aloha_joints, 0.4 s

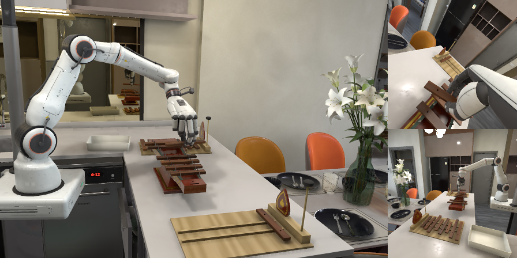R joints -33 21 90 -68 94 83, 610 186 206, 2 -4 -100, 41 -91 4, 19, tips 21 45 176, 34 86 178, 9 86 178, -14 61 79, -31 59 72. Torso joints 585. Base. Camera 476 -1143 589, 12 96 -24, 99 -11 5
[-0.579, 0.373, 1.574, -1.187, 1.645, 1.442, 0.14, 0.021, 0.045, 0.176, 0.034, 0.086, 0.178, 0.009, 0.086, 0.178, -0.014, 0.061, 0.079, -0.031, 0.059, 0.072, 0.585, 0.000, 0.000, 0.000]

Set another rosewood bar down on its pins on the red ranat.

[-0.700, 0.528, 1.427, -1.200, 1.911, 1.577, 0.04, 0.023, 0.069, 0.168, 0.032, 0.073, 0.174, 0.008, 0.073, 0.172, -0.015, 0.061, 0.079, -0.030, 0.059, 0.072, 0.585, 0.000, 0.000, 0.000]
